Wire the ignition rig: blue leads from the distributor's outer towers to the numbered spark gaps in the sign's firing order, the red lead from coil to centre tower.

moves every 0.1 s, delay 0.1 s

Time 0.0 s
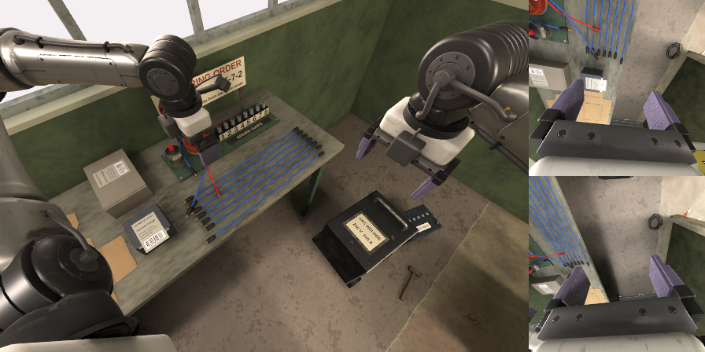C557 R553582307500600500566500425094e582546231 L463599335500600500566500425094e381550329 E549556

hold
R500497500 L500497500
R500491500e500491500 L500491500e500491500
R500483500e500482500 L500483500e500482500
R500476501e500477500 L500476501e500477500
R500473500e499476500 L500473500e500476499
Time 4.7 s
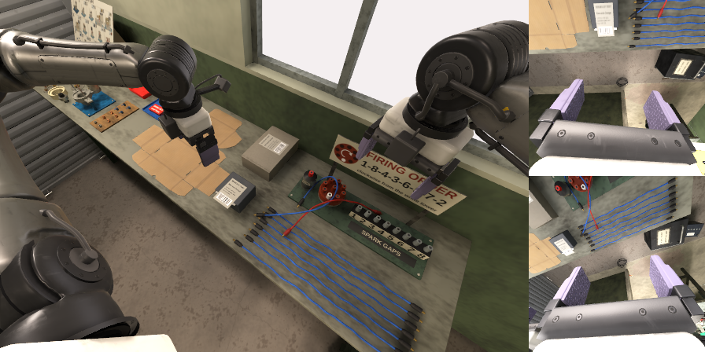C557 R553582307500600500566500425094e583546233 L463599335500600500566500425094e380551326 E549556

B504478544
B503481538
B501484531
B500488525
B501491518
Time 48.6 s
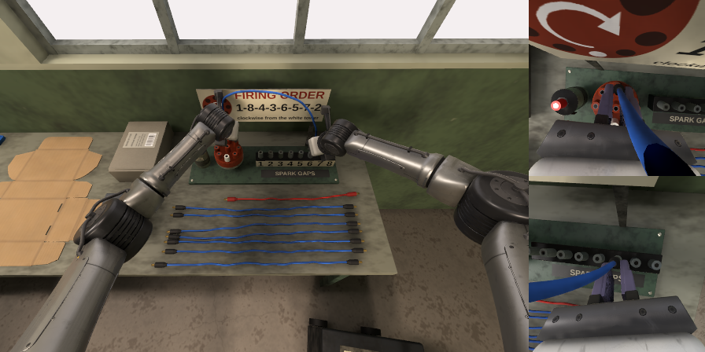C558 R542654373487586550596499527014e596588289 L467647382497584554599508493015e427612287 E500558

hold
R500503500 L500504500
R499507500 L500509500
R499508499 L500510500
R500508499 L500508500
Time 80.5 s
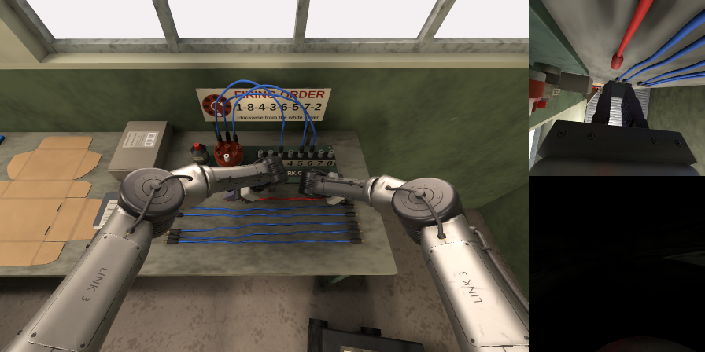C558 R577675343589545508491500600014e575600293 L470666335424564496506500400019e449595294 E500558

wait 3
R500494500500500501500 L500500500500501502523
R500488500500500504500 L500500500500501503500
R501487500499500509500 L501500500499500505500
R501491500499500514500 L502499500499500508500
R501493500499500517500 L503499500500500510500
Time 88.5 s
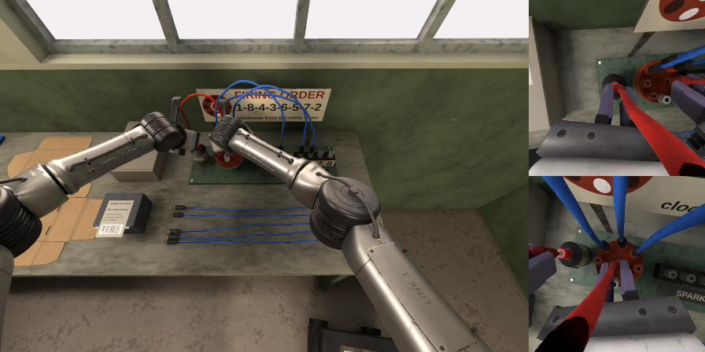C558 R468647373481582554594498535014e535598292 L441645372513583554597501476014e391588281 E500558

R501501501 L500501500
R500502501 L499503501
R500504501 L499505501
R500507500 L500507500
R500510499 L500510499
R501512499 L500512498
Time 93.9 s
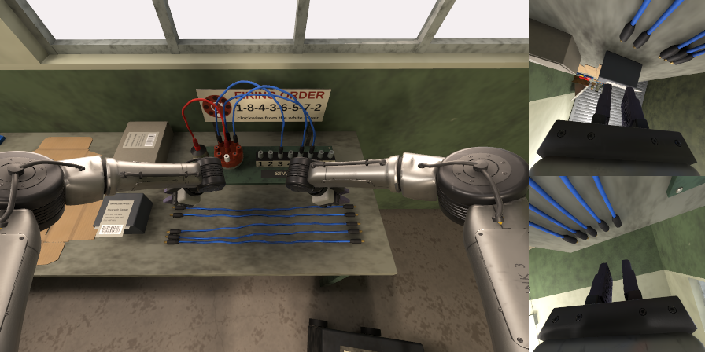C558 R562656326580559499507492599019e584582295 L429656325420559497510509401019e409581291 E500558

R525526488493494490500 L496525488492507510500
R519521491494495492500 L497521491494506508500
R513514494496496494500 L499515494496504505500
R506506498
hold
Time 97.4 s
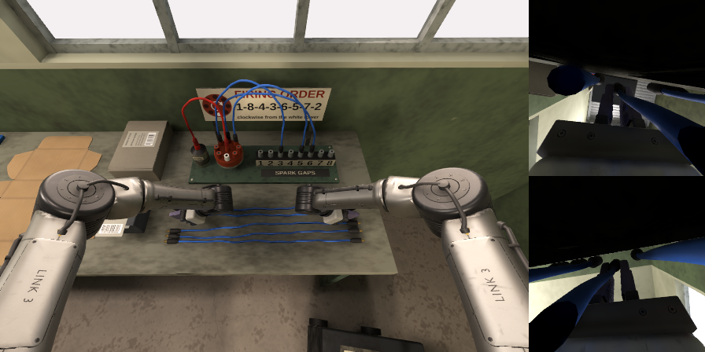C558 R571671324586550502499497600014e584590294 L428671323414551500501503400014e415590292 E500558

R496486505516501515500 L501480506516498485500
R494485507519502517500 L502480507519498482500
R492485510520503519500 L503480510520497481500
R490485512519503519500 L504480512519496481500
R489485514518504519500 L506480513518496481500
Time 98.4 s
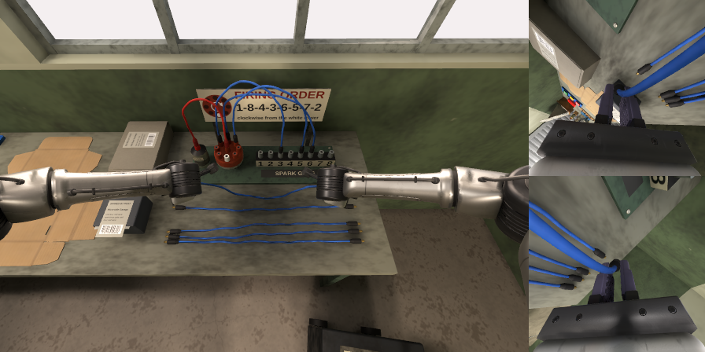C558 R560655336542583538535447577014e606579286 L433649334459583537538552424014e387577280 E500558

R476489513511510522500 L515486512510490478500
R474490513508511523500 L517487512508489477500e492501494
R471492514506512523500 L520489514507487477500
R469494516505514523500 L522492517506486477500
R466497519503515522500 L524495519503485477500
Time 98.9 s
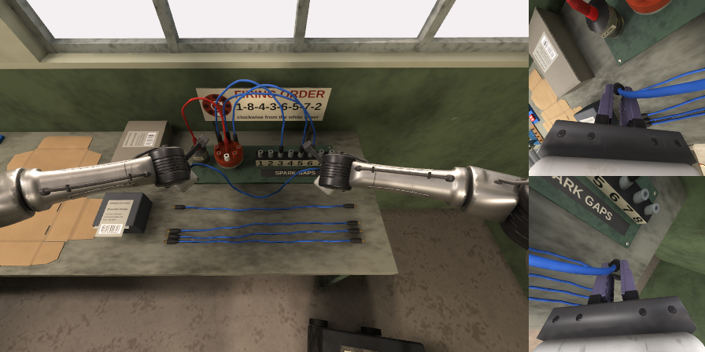C558 R546649343514588546571459557014e607583285 L443642342486588546573541445014e384579277 E500558

R465498522502515522500 L525498522501485478500
R466500527501515522500e480513508 L524499528501485478500
R471501532500514520500e477511509 L521500533501486480500
R479502535500512516500 L513502535500488484500
R487505535500508511500 L507505535500491489500
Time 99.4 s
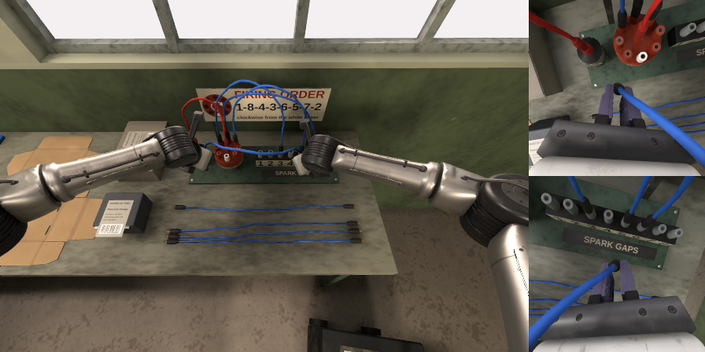C558 R528649357492588546594491534014e595591289 L455642356508588547595508469014e392586282 E500558

R492507531500505506500 L504507531500495494500
R494509526 L505509525500498497500
R494509521 L505510521e519503509
R495509517500500500500 L504510517
R498506510 L502505510
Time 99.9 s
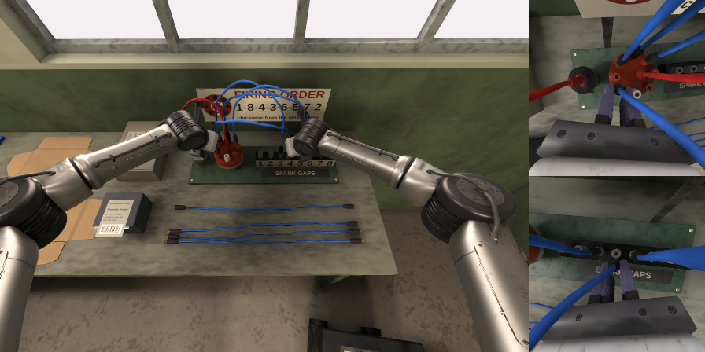C558 R524653372488588547596499527014e583595293 L457646371512587548597499476014e402589287 E500558

hold
hold
hold
hold
hold
hold
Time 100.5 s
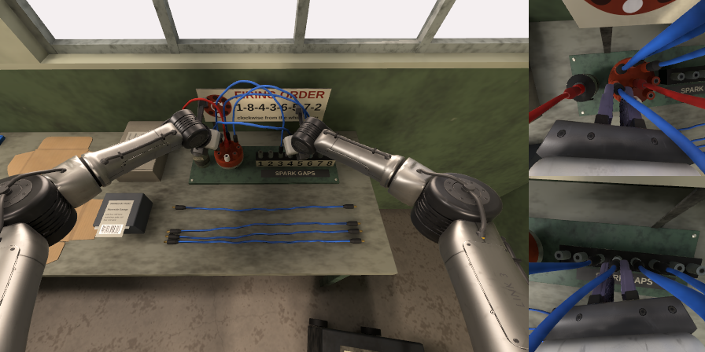C558 R524655373488588546596499527014e582595293 L458647372512587548597500476014e403590287 E500558

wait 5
R499502500 L500502501
R499504501 L499505501
R499506501 L499507501
R500507500 L499507500
R500509499 L500509499
R500512498 L500512498
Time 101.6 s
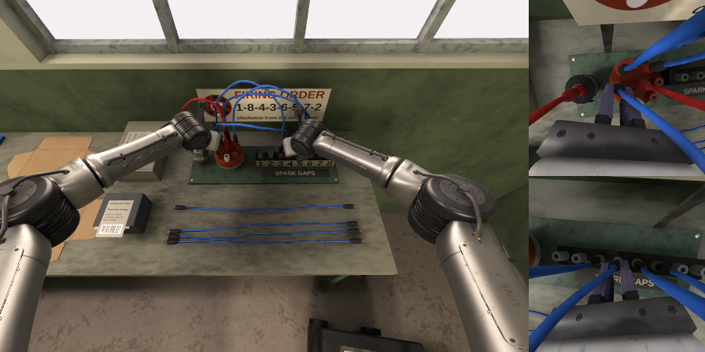C558 R523657374488588547596499527014e581597293 L457650373512587548597500475014e404591287 E500558

R501515497 L499514497
R501515496 L499514496
R501516495 L499514495
R501514495 L499513495
hold
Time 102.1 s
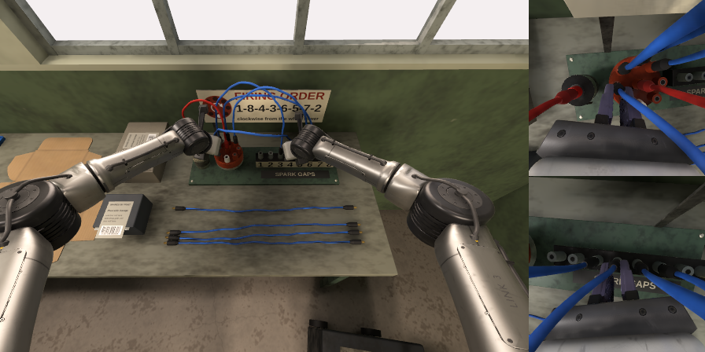C558 R523659373487587548596499527014e582599291 L457652372513586549597500475014e403593286 E500558

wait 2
L499511495
R501506497 L499506497
R500500499 L500500499
R500499499e496494503 L500499499
hold
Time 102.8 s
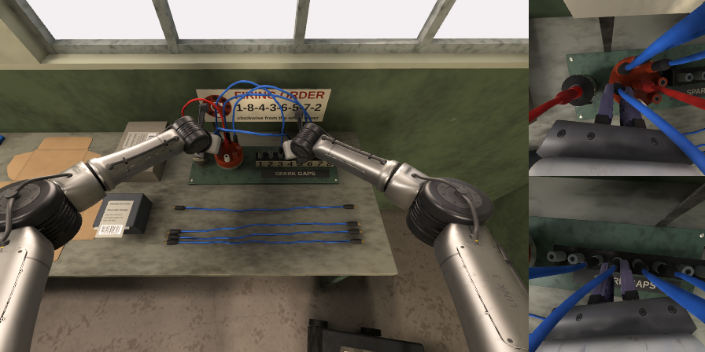C558 R523659374488587547596499527014e581598292 L457652373512587548597500475014e404593287 E500558

hold
hold
R500499499500500500510 L500499500499500500510
R500499499500500500505 L500499500499500500505
hold
hold
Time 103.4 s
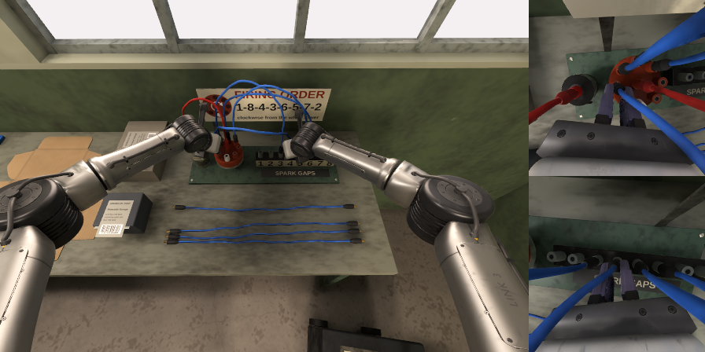C558 R523659374488587547596499527022e581597293 L458652373512587547597500475022e404592287 E500558

R501496498 L499496497
R502489493 L498489492
R504482484498498497500 L495482483499502503500
R507479472496496494500 L492479472496505506500e478482492
R513482466492493490500 L488483466492508510500e480479493
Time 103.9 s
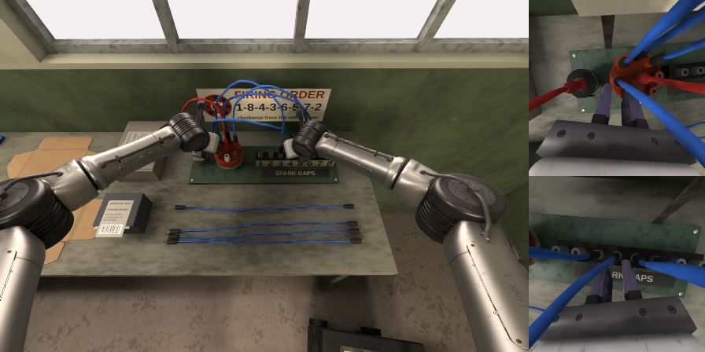C558 R525653369489589545596497529019e588593292 L456646367511588546596502473019e398588285 E500558

R519489466488489486500 L486490466489511515500e488479497
R522495471486486482500 L486498471487514518500
R523498477485485481500 L487503478485515519500
R523500482485486481500 L486506482485515520500
R524502484485486481500 L487506484485515520500
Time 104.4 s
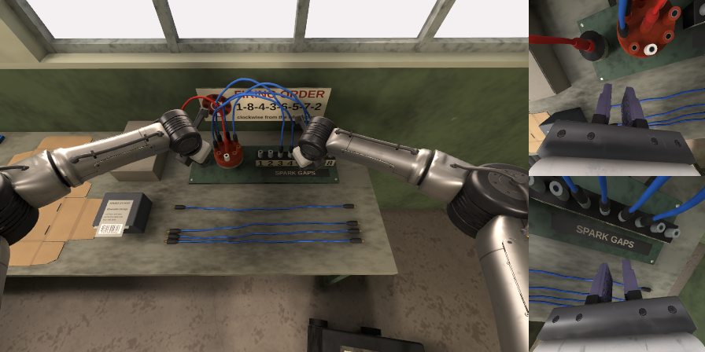C558 R535648353509597524583480552019e593585292 L449643352492596525584520450019e396580285 E500558

R524502485485486481500 L487506483485514519500
R524502485485486481500e492490504 L487506484486514519500
R523501485485486481500 L486506485486514519500
R523501485486486481500 L486505485486515519500
R524501485486486481500 L486505485486515520500
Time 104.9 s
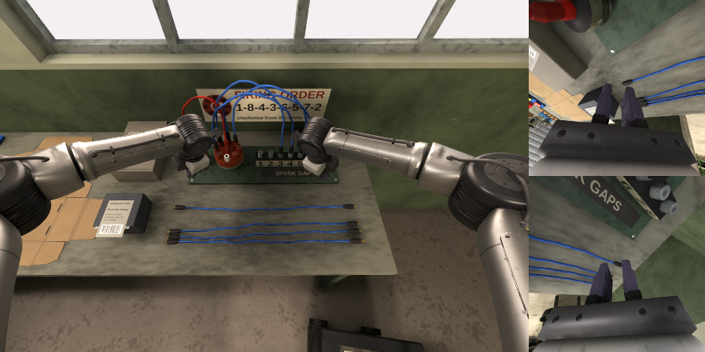C558 R548650345539592505557472577019e589581293 L442646344462592506558529424019e403578289 E500558

R523500485486486482500 L487505485486514520500
R523501486485486482500 L487505486486514519500
R523503486485486481500 L487507486486514519500
R522508485486487481500 L486511485486514519500e514502505
R522513485486487482500 L487517485486514519500
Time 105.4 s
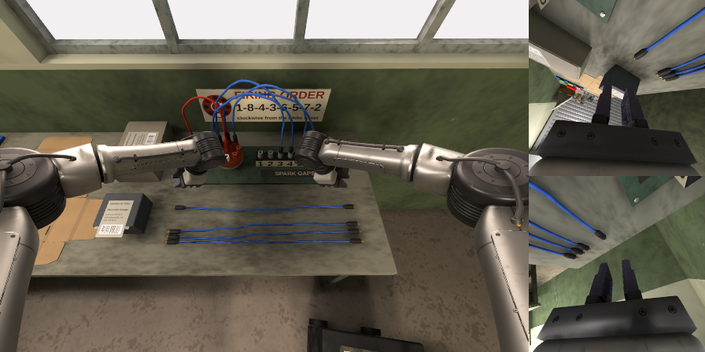C558 R561650337568573497525481595019e587580294 L434650336432573498525520405019e410578292 E500558

R521521485487487483500e491510502 L488523485487514517500
R519528486489488485500e489515502 L490530485488512515500
R514529487491491488500 L492530488491509512500
R510524491493494491500 L494524491493507509500
R506515495496496495500 L496515495496504505500
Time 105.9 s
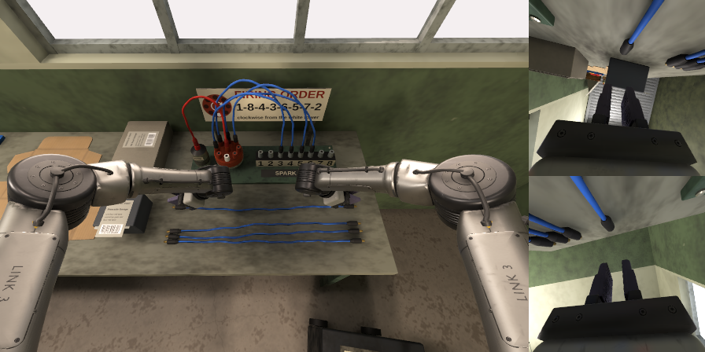C558 R570663330586551500502498600019e582588295 L429663328414552501500503400019e417587293 E500558

R503506498 L498506498499502502500
hold
R500500501500500500500 L501500500500500500500
hold
hold
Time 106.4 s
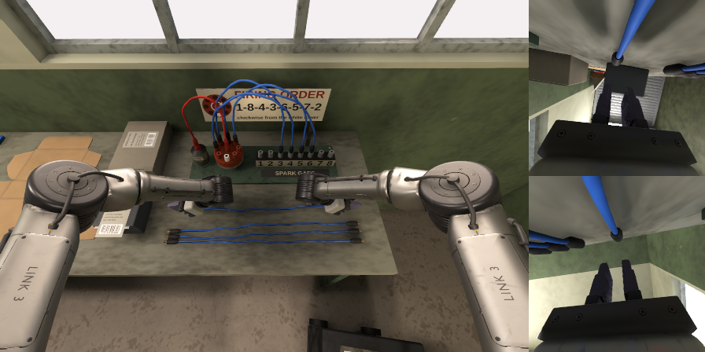C558 R572665329588548501499500600019e582589294 L428665327413549503497500400019e418588293 E500558

hold
hold
R500506502 L499506502
R500511504 L499512504
R500514504 L500514504
R500513503 L500513504
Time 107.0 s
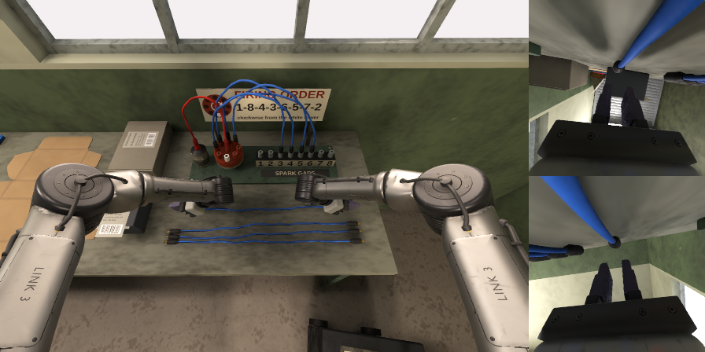C558 R572669331587548501499500600019e580592294 L428669328413549502497500400019e420591293 E500558

R500512501 L499512502
R500511500 L500510501
R500510500 L500510500500499500500
R500508500 L500509500
R500505500 L500505500500500500500
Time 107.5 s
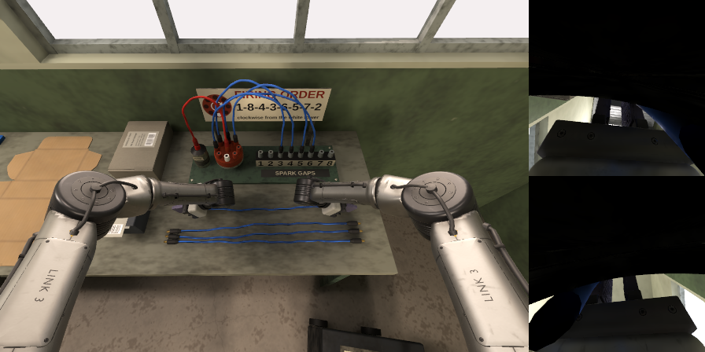C558 R572675331588548501499500600019e578596293 L428675329413549502498500400019e422596292 E500558

hold
hold
R500500500500500500481 L500500500500500500481
hold
hold
hold
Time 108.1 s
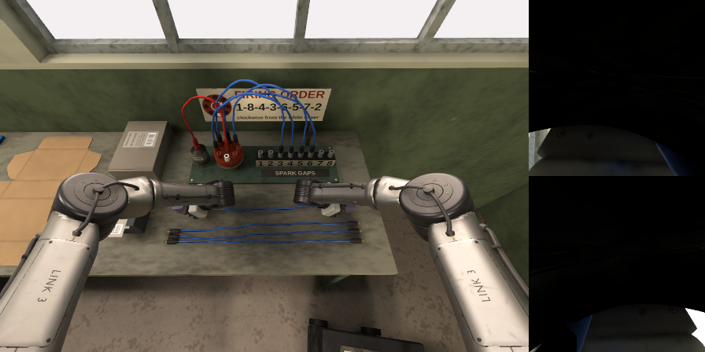C558 R572675331588548501499500600015e578597293 L428675329413549502498500400015e422596292 E500558

hold
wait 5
R500491501501500501500 L500491500501500499500e497490502
R500483501502500502500 L501482501502500498500
R500481503507501506500 L502479503507499493500
R500484504512501511500 L504480504512498489500
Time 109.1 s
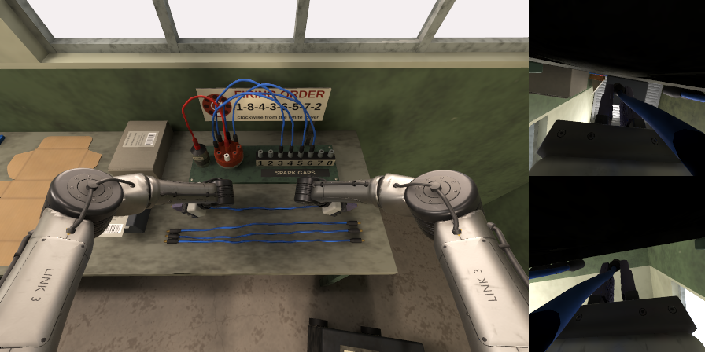C558 R572671331586551502499497600014e582592294 L428671329414551503498503400014e418590293 E500558

R499485504517501515500e528477496 L505480505516498485500
R499485505519502517500 L507480506518497482500
R498485507519503519500 L509479506519496481500
R497485507519504520500 L511479506519496481500
R496485506518504519500 L514480507518495480500
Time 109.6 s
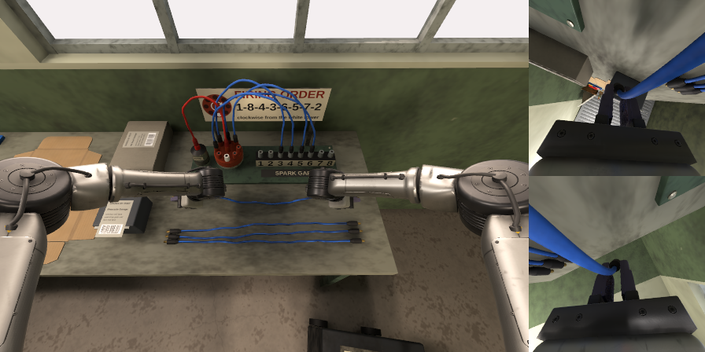C558 R571663334568571519509467594014e598582290 L432659332432571519509534406014e403580289 E500558

R495485507518505519500 L515482507517494480500e478489490
R494486508517506520500 L517481507517493480500e483490492
R493486508516507521500 L519482508516493479500
R492487507514508522500 L522484508514492478500
R490488508513509522500 L524484508512490478500
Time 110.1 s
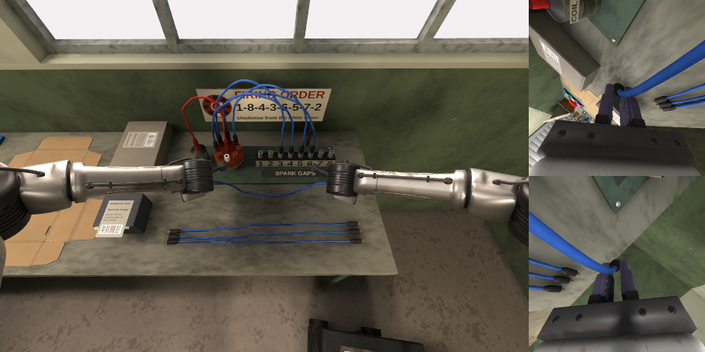C558 R567655338541583538535447577014e612580282 L441649336459583537537553423014e394577284 E500558

R488490509510510522500e515501489 L527486509510489478500
R487490510509511523500e510502492 L528488510509488477500
R485491513507512523500 L530490512507487477500
R485494515505513523500 L531492515505486477500
R484497518503514523500 L533495519503486477500
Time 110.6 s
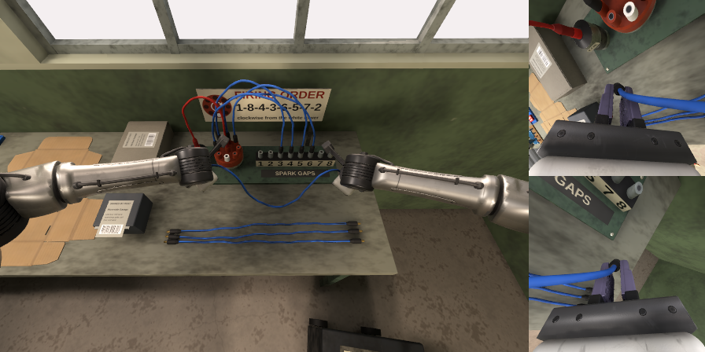C558 R560650344514588546570459558014e617583278 L456643342485588545572541444014e394581284 E500558

R484498522502515522500 L534497522502485478500
R485500527500515521500 L532499527501485478500e520512509
R488501532499515520500 L527500533500485480500
R493502535500512516500e485509509 L519502536500488484500
R498504535500509511500e482506511 L512504535500492489500
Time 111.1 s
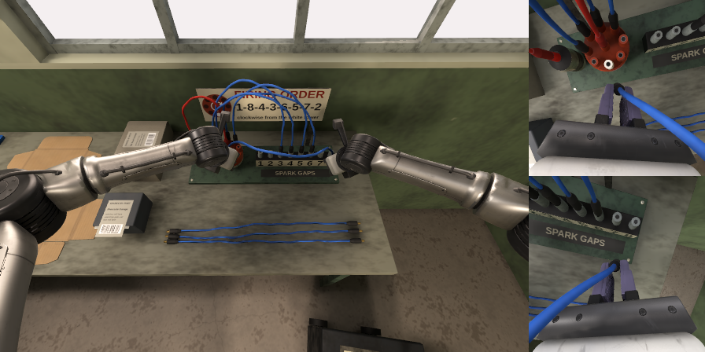C558 R553649358492588546594491534014e612588281 L472642357507588546595508469014e405588288 E500558

R498506531500505506500 L507507530500495494500
R496509525500502503500 L506509526500498497500
R495510520 L505510521
R496509517 L504509517501500500500
R498505510 L502506510
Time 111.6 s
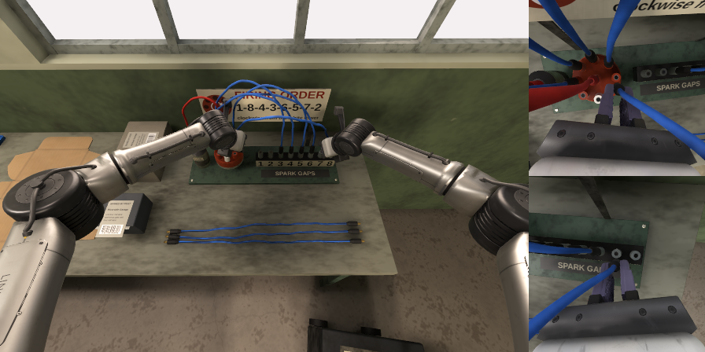C558 R551654372487588546596500527014e601592286 L476646371512588547597499475014e416592291 E500558

R499502503
hold
hold
hold
hold
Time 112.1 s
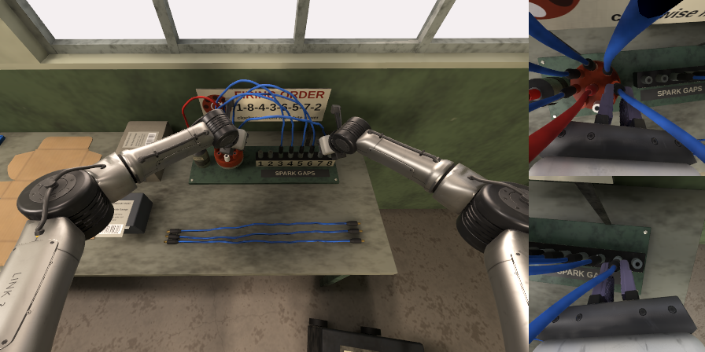C558 R550654374487588547596499527014e600593287 L477647373512587547597500475014e417592292 E500558

hold
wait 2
R500502500 L500502500
R500504501 L500504500
R500506501 L500506500
R500507500 L500507500
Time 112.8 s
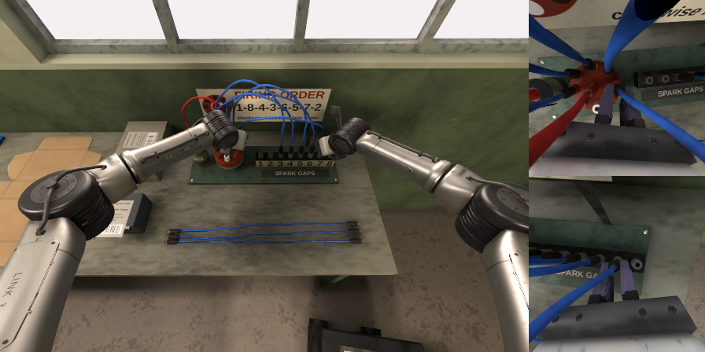C558 R551656374487588547596499527014e600594287 L477649373512587547597500475014e417593292 E500558

R500510499 L500510500
R501512499 L500513498
R501513497 L499514497
R501514496 L499515496
R502513495 L499516495
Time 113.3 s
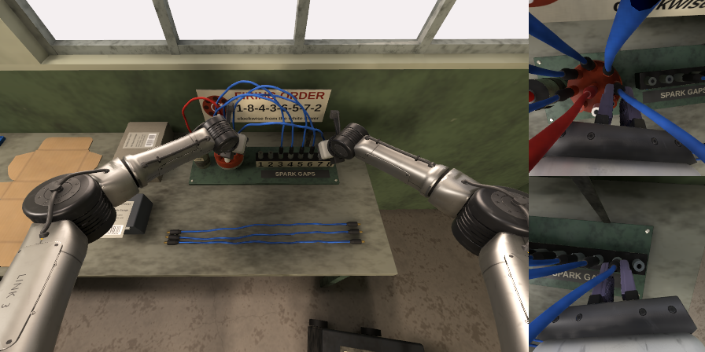C558 R550659374487587548596500527014e600596286 L476652372513586549597500475014e416596291 E500558

R502512495 L499514495
R502513495
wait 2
R502512495 L499511495
R501506497 L500506497
R501501499 L500500499
R500499500 L500499499
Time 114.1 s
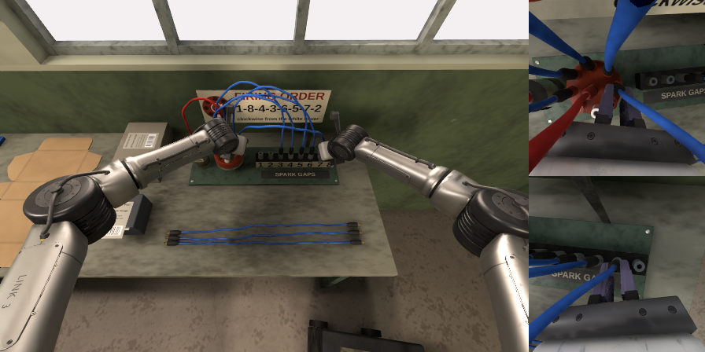C558 R550659374487587548596500528014e600596286 L477652373512587548597500475014e417596291 E500558

hold
hold
hold
L500500500500500500500
hold
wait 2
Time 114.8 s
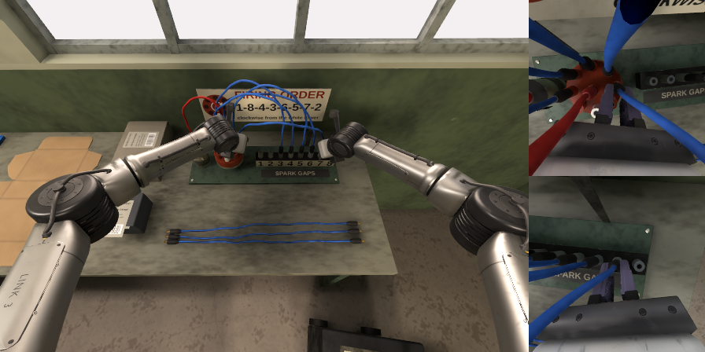C558 R550659374487588547596499527014e599596287 L477652373512587548597500475014e418595291 E500558

R501500499500500500510 L500500500500500500510
R501500499500500500505 L500500500500500500505
hold
R500500500
R500497498 L499497498
R501490494 L498490493499500501500
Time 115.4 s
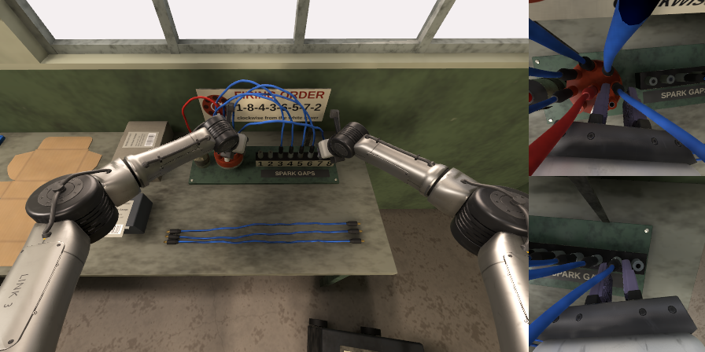C558 R551658374487588547596499527019e599595286 L476652373512587548597500475019e417595291 E500558

R503484486499499498500 L496483485498501502500
R507480475496497495500 L494479474496504504500
R510481465493494491500 L489482465493507509500
R511487460489490487500 L484488460489510514500
R511493461486487483500 L482496460486513517500e487482498
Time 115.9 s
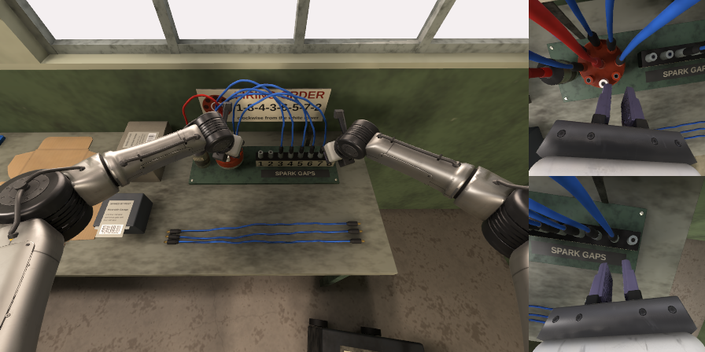C558 R555649359495593538593490536019e610588282 L472643358505593538594509466019e407588289 E500558

R510498466485486481500 L481501464485515519500
R509501470485485481500e495486506 L481505468485515519500
R508502472484485482500e492488507 L482506470485514519500
R508502472484486481500e492490506 L482506470485514520500
R508502472485486481500e489491508 L481506470484515520500
